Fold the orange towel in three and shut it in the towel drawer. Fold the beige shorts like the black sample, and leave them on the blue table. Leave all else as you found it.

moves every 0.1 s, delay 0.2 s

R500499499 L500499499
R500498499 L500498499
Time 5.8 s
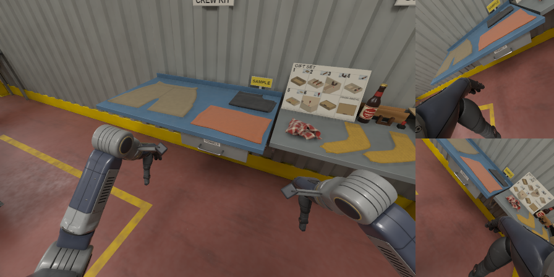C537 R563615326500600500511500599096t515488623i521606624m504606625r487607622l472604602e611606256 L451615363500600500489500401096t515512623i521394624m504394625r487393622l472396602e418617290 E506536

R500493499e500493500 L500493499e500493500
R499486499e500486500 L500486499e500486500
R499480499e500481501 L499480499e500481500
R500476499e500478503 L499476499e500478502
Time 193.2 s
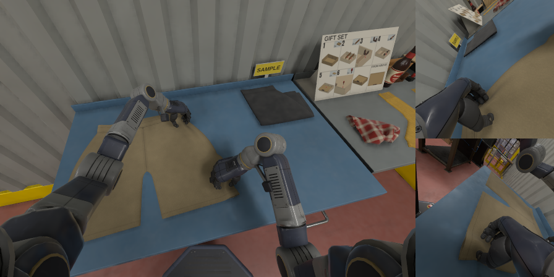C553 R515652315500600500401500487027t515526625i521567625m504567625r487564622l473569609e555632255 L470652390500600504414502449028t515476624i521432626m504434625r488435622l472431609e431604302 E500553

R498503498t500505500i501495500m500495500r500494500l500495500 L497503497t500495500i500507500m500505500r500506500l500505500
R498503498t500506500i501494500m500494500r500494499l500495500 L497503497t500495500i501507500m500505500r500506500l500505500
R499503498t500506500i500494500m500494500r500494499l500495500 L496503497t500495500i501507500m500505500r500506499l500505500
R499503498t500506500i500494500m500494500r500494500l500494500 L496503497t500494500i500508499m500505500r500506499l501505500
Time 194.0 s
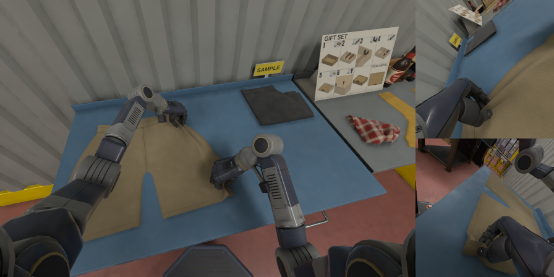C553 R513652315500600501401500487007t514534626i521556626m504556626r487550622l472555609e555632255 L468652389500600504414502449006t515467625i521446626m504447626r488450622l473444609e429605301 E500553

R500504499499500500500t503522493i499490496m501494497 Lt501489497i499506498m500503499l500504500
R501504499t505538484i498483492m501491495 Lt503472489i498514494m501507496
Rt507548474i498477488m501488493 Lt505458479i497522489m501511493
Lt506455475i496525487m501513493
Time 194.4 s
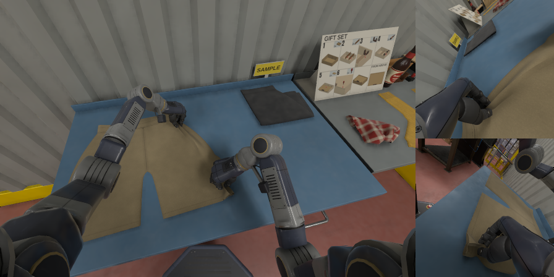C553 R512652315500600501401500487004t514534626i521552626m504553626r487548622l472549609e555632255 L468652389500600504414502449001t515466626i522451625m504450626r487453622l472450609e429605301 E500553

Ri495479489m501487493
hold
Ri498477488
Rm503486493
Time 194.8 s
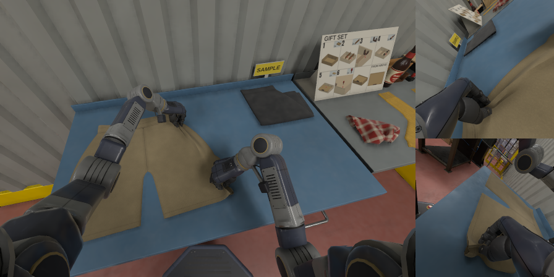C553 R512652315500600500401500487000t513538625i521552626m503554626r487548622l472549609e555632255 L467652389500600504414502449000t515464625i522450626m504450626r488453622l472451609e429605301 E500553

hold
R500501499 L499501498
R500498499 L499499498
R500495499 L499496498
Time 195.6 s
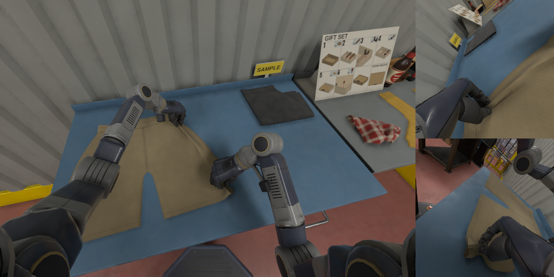C553 R512650314500600500401500487000t513538625i521551626m508555626r487548622l472549609e555632255 L467651388499600504414501449000t515464625i522450626m505449626r488453622l472451609e429605300 E500553

R496483499 L497486499
R495481498501500500500 L496486499
R494479497502500500500 L495485499501501499500
R492477496503500500500 L494484498502501498500
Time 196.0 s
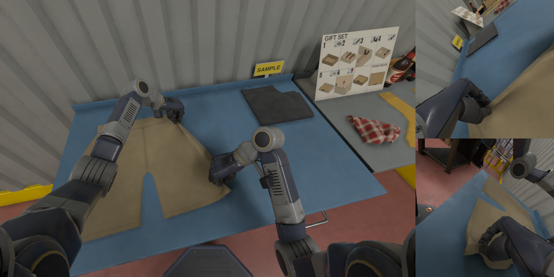C553 R511643314500600500401500487000t513538625i521551626m508555626r487549622l472549609e555631259 L466645388499600504414501449000t515464625i522450626m505449626r488453622l472451609e427604300 E500553

R490475497503500500500 L493484498503501498500e491497499
R487475497503500500500 L492484498503501498500
R486475497503500500500 L491484499502501498500
R485476496503500501500 L490486498502500498500
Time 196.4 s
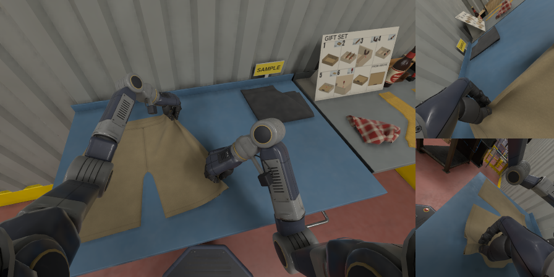C553 R507633313500600504401501487000t513538625i521551626m508555626r487549622l472549609e555630264 L463639388502600506414505450000t515464625i522450626m505449626r488453622l472451609e424603300 E500553

R485478496503500501500 L490486498502500498500
R485479496502500500500 L491487498502501498500
R485480496502500499500 L491487498502502499500
R485482496502500499500e498491520 L490488498502501499500
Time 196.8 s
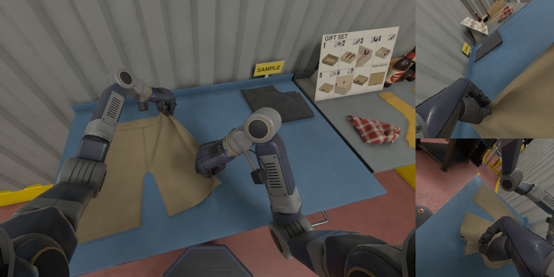C553 R501623312500600509401501487000t513538625i521551626m508555626r487549622l472549609e553628272 L459633387505599510414509451000t515464625i522450626m505449626r488453622l472451609e422603299 E500553

R485484496502500500500e502490520 L490489498502501498500
R486485497502500500500e503489520 L491490498
R486486496e502488520 L492490498501501499500
R487488496501500500500e503488518 L492491498501501499500
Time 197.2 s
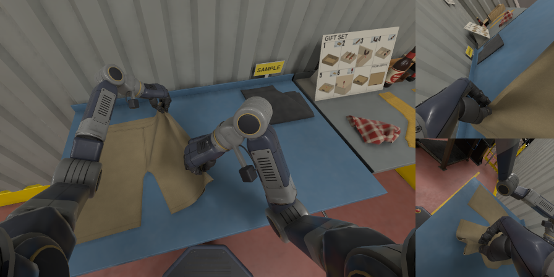C553 R494615311501599511401503487000t513538625i521551626m508555626r487549622l472549609e552623281 L455628387508599512413513453000t515463625i522450626m505449626r488453622l472451609e419602298 E500553

R488490497501500500500e503488516 L493493498501501499500
R490491497501500500500e502489514 L494494498501501499500
R492493497501500500500e501491512 L495495498501500499500
R493494497501500500500e501493509 L496496498501500499500
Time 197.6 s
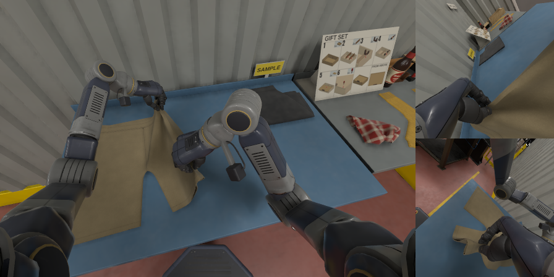C553 R488610310502599513401504487000t513538625i521551626m508555626r487549622l472549609e553618289 L451624387509599514412515454000t515463625i522450626m505449626r488453622l472451609e418601298 E500553

R495495498e501494507 L497497498
Re502496504
R500499499
hold
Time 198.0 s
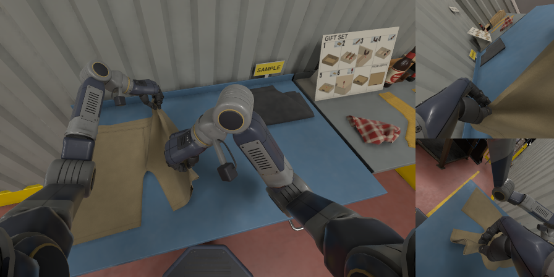C553 R484607309502599514401504487000t513538625i521551626m508555626r487549622l472549609e553614293 L449623386511598515412517455000t516463625i522450626m505449626r488453622l472451609e417601298 E500553

hold
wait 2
R502499498
hold
hold
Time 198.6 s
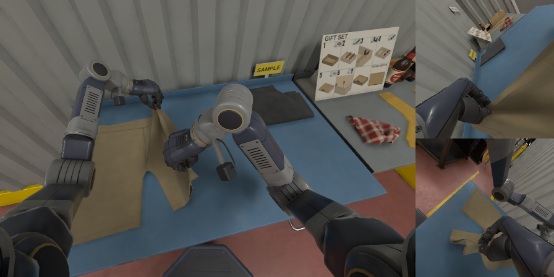C553 R484607310502599514401504487000t513538625i521551626m508555626r487549622l472549609e553614293 L449623386511598515412516455000t516463625i522450626m505449626r488453622l472451609e417601298 E500553

hold
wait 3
B499502499
B496509496
B492518491
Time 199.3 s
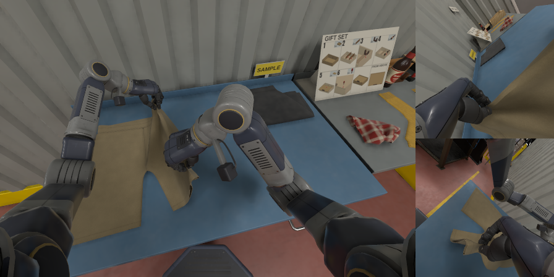C553 R484607309502599514401504487000t513538625i521551626m508555626r487549622l472549609e554614293 L449623386511598515412516455000t516463625i522450626m505449626r488453622l472451609e417601298 E500553

B487528487
B483537483
B480545479
B478551476
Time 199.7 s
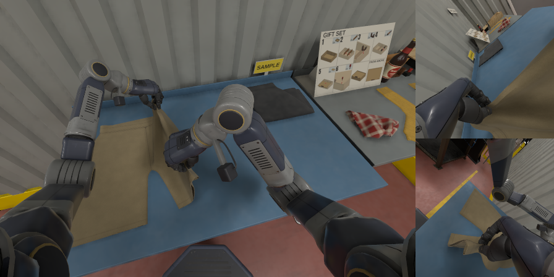C553 R484607309502599514401503487000t513538625i521551626m508555626r487549622l472549609e554614294 L448623386510598515412516455000t516463625i522450626m505449626r488453622l472451609e417601297 E500553

B476555474
R500500500 B475558473
L500499499 B474561472
B474561471
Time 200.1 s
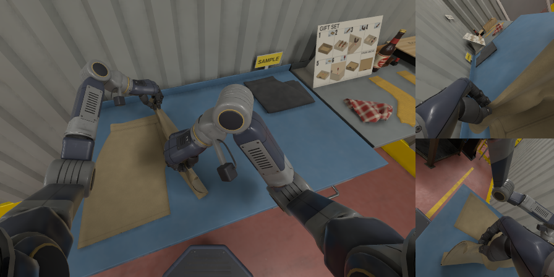C553 R484607309502599514401504487000t513538625i521551626m508555626r487549622l472549609e553614293 L449623386511598515412516455000t516463625i522449626m505449626r488453622l472451609e416601298 E500553

B474560471
B475557473
B477553476
B480546478
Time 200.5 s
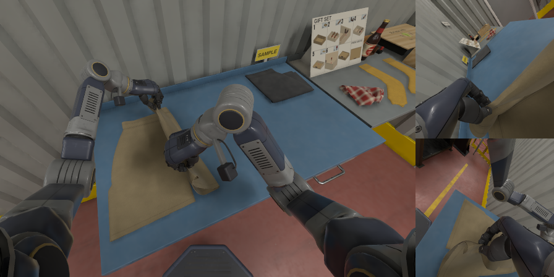C553 R484607310502599514401504487000t512538625i521551625m508555626r487549622l472549609e556614295 L449623387511598515412517455000t516463625i522449626m505449626r488453622l472451609e419601299 E500553

B483539481
B486531485
B490522490
B495513494
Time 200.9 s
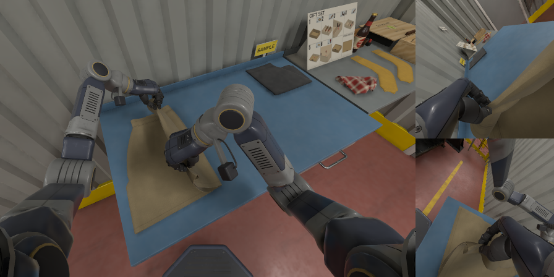C553 R485607310502599514401504487000t512538625i521551625m508555626r487549622l472549609e556614295 L449623387511598515412517455000t516463625i522449626m505449626r488453622l472451609e419601299 E500553

hold
hold
hold
hold
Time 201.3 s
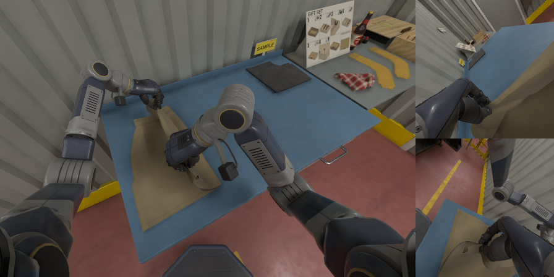C553 R485607310502599514401504487000t512538625i521551625m508555626r487548622l472549609e555614293 L449623387511598515412517455000t516463625i522449626m505449626r488453622l472451609e417601298 E500553

hold
hold
hold
hold
